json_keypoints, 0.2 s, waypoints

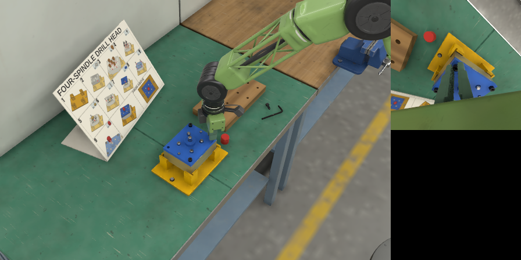R 917 167 112, 0 0 -100, -60 80 0, 10. Base. Camera 586 1025 1202, 27 -60 -75, -91 -42 0
{"arm": {"points": [917.1, 166.1, 231.7, 926.0, 154.5, 111.7, 907.7, 178.6, 111.8]}, "base": [0.0, 0.0, 0.000]}

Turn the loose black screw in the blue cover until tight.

{"arm": {"points": [917.3, 166.2, 233.2, 925.2, 148.1, 113.1, 909.2, 185.2, 113.3]}, "base": [0.2, 0.5, 0.000]}
